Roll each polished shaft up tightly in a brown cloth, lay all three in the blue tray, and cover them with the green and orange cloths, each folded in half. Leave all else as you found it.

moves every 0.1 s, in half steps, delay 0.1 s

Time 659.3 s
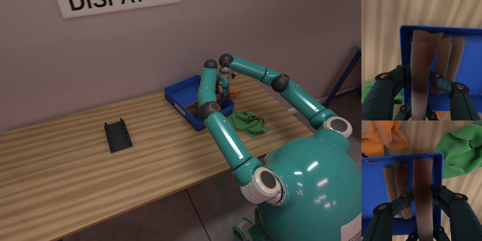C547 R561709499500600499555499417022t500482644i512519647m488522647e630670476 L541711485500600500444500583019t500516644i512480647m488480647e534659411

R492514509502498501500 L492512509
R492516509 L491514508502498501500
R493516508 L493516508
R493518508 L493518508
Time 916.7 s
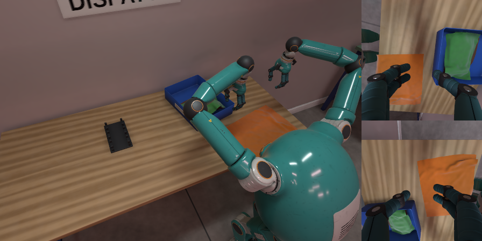C547 R634685501494599509547510413047t500468646i512531647m488531647e707640472 L568685456494599508444490582046t500532646i512469647m488469647e517646403

hold
hold
Re501512508
Re501520514
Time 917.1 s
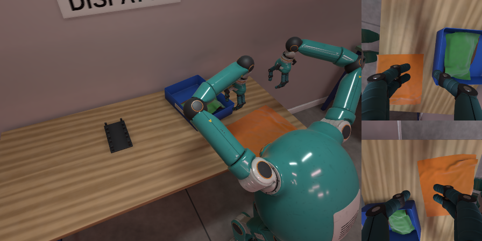C547 R634685501494599509548510413047t500468646i512531647m488531647e707641472 L568685456494599508444490582046t500532646i512469647m488469647e517646403

Re500522516
Re499520513
Re498522514
Re498522514
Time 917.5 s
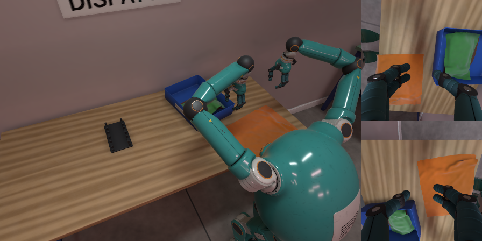C547 R634685501494599509547510413047t500468646i512531647m488531647e707646476 L568686456494599508444490582046t500532646i512469647m488469647e517647403

Re498518511
R500500500e499518510
Re495518512
Re494520513
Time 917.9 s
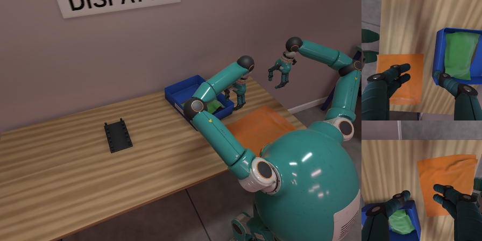C547 R634685501494599509547510413047t500468646i512531647m488531647e706650478 L568685456494599508444490582046t500532646i512469647m488469647e517646403

Re495520512
Re495522512
Re492520512
Re492520512
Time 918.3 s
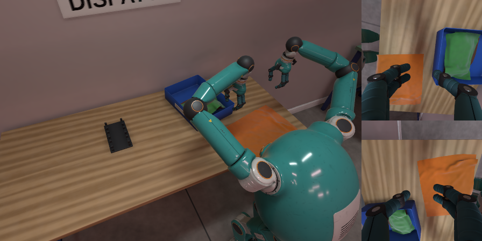C547 R634685501494599508547510412047t500468646i512531647m488531647e705655481 L568686456494599508444490582046t500532646i512469647m488469647e517647403

R498500499e492522512
Re492516509
R500500500
hold
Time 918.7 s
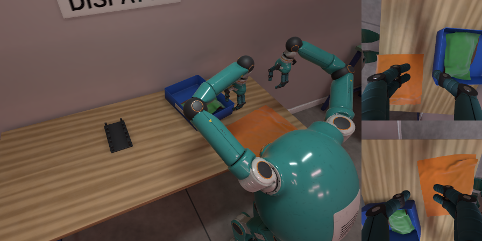C547 R634685501494599508547510412047t500468646i512531647m488531647e704658482 L568685456494599508444490582046t500532646i512469647m488469647e517646403

hold
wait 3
R502498501501500498500
R504496501503502500500
R506496502503502500500
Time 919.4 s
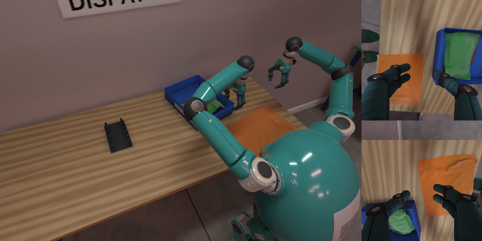C547 R634684501495599509547510412047t500468646i512531647m488531647e704658482 L568685456494599508444490582046t500532646i512469647m488469647e517646403

R507496504504502498500e505490494
R510494504503504497500e508484491
R512492505503504497500
R513492506504504498500
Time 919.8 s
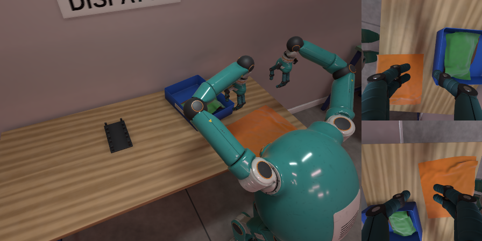C547 R636683502496599511545512412047t500468646i512531647m488531647e706655481 L568685456494599508444490582046t500532646i512469647m488469647e517646403

R514494505504506498500e511490491
R516492506505506497500e512488489
R517490507507506498500e513488488
R520490507506508500500e518488486
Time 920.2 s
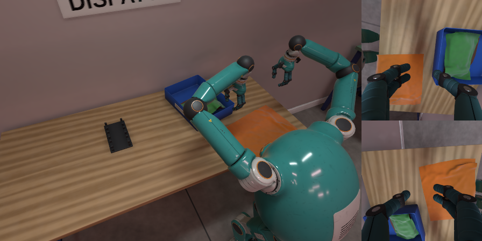C547 R639682504498599515542515410047t500468646i512531647m488531647e708653479 L568685456494599508444490582046t500532646i512469647m488469647e517647403

R523490507504510498500e516490488
R526490510504510498500e518490486
R528492511504510498500e518492486
R529492510506510500500e522494484
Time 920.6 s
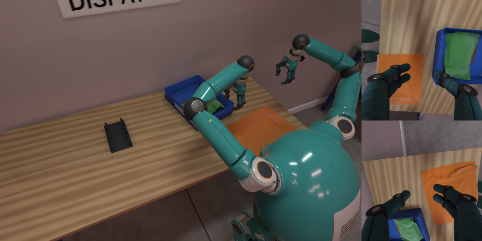C547 R645679506500598519536518408047t500468646i512531647m488531647e712651476 L568685456494599508444490582046t500532646i512469647m488469647e517647403

R530492508504510501500e522496484
R530494508504510501500e520498486
R532496509502512501500e519500487
R532498509502512501500e523502486
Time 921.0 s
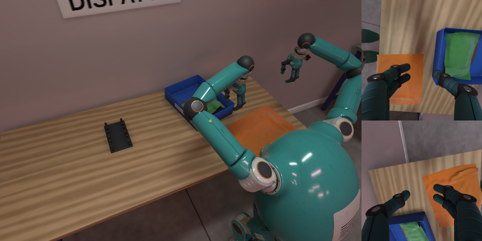C547 R651678507501598522528521406047t500468646i512531647m488531647e716651473 L568685456494599508444490582046t500532646i512469647m488469647e517646403

R533500511502512504500e523506486
R532502509502512504500e525510487
R530506508499512504500e522512490
R529510507498512506500
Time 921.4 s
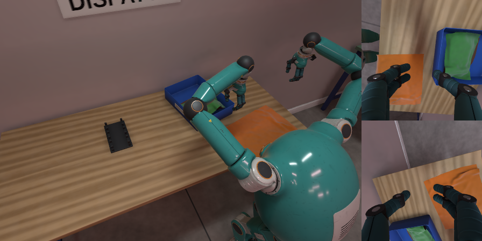C547 R658678510500597523519522404047t500468646i512531647m488531647e722652470 L568685456494599508444490582046t500532646i512469647m488469647e517646403

R527512508498510506500
R522514509496508507500
R517518507495508509500
R513522506495508509500e516526503
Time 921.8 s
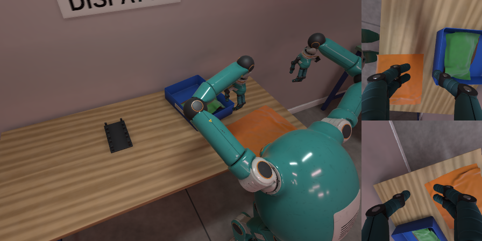C547 R663680511497598521512521403047t500468646i512531647m488531647e725656469 L568685456494599508444490582046t500532646i512469647m488469647e517646403

R509524505493506508500e510530506
R502526507492504509500e508538512
R495530506491502511500e502536515
R488532505491500511500e501540517
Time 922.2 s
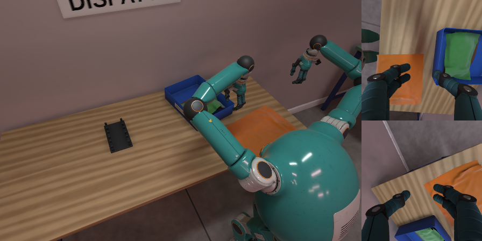C547 R665685512493598517506517402047t500468646i512531647m488531647e728661469 L568685456494599508444490582046t500532646i512469647m488469647e517646403

R482530503492500509500e495532517
R476526500491498508500e491528519
R470524500492494506500e487524521
R465522501493492508500e483522522
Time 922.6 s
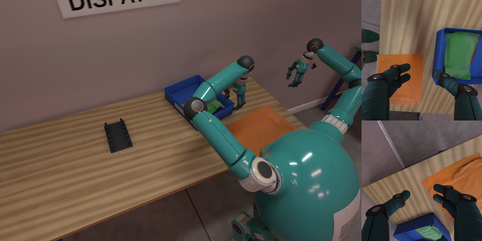C547 R661691513486599510505511401047t500468646i512531647m488531647e727668473 L568685456494599508444490582046t500532646i512469647m488469647e517646403

R459522498493490508500e482526524
R454516497495490506500e478520526
R453512496496488505500e471512527
R451510495496486505500e469508526
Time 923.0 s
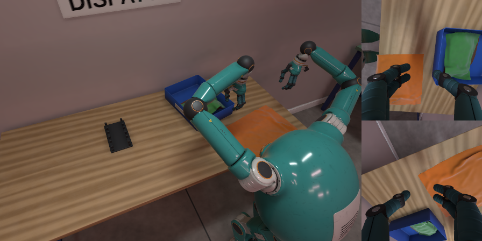C547 R652696512480598503513506401047t500468646i512531647m488531647e721673480 L568685456494599508444490582046t500532646i512469647m488469647e517646403

R450510493496486505500e472506523
R448504492497486503500e469498523 Le498496496
R450502490499486502500e467492522
R450502488500486500500e467492522
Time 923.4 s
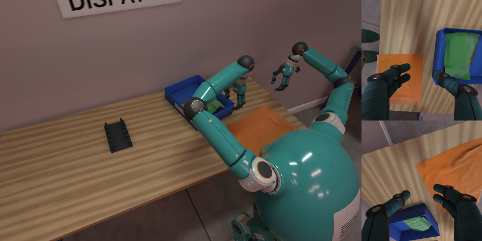C547 R642697511478598499522504403047t500468646i512531647m488531647e715674484 L568685456494599509444490582046t500532646i512469647m488469647e517646403

R451498486502486501500e467486519
R454502486501486498500e466488521
R455492487503486497500e466482518
R459494486503488497500e468480515
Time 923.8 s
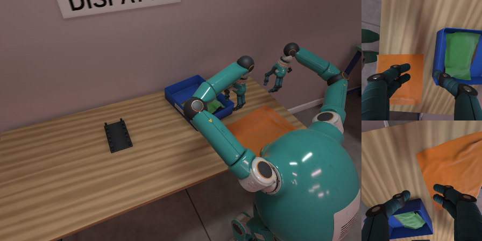C547 R630698508480598497534504406047t500468646i512531647m488531647e706671489 L568685456494599508444490582046t500532646i512469647m488469647e517646403

R462492485503488497500e471476512
R465494485504488495500e471474509 Le500500500
R465492485505488497500e472474507 Le500502500
R469492486505490497500e475476504
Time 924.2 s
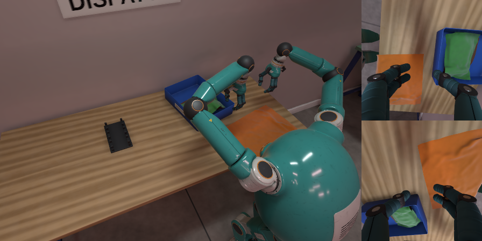C547 R623696505483598498541505409047t500468646i512531647m488531647e700667491 L568685456494599508444490582046t500532646i512469647m488469647e517646402

R474488487505492497500e476474503
R478488489507492495500e479470500
R480492490505492494500e479472500
R482492490505494494500e479476500
